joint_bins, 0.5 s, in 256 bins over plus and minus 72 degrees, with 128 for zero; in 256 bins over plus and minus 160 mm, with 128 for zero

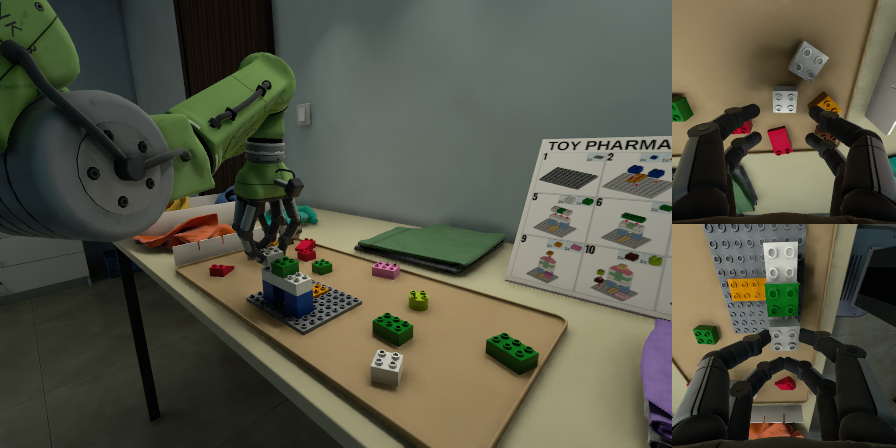R joints -33 -13 34 92 132 142 -23, 375 30 861, -1 14 -99, -100 -5 0, 24, tips 18 -19 146, 18 21 146, -18 4 145, -18 -5 145. L joints 4 -3 33 74 41 -118 -56, 525 223 817, 14 -1 -99, 4 100 0, 54, tips 18 35 146, 18 -35 147, -18 -35 147, -18 35 147. Torso joints 740. Base. Camera 118 -455 1031, 63 74 -24, 75 -66 -3

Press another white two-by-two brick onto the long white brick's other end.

129 127 128 128 129 127 127 19 128 128 128 128 128 128 128 128 128 128 128 128 128 130 124 126 124 135 124 88 128 124 128 128 132 128 128 132 128 128 124 128 128 128 128 128
